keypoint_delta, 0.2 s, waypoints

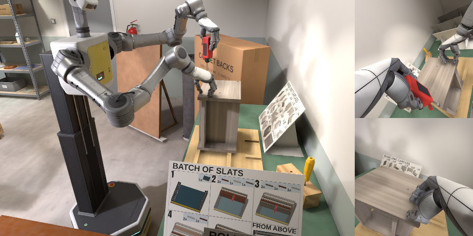R 120 433 1130, 11 93 34, 97 -3 -24, 24, tips 15 31 134, 24 70 136, 7 71 135, -12 71 131. L 160 271 1341, 5 100 -2, -69 5 72, 35, tips 12 -11 136, 25 -62 136, 6 -63 138, -12 -52 131. Base. Camera 1509, -1 45 89, 100 3 0

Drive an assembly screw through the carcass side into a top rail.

R503515498490498506498501504t500500500i500500500m500500500r497509504 L501504499511499490489501510t502453490i494532482m499522488r500498501 B500500500
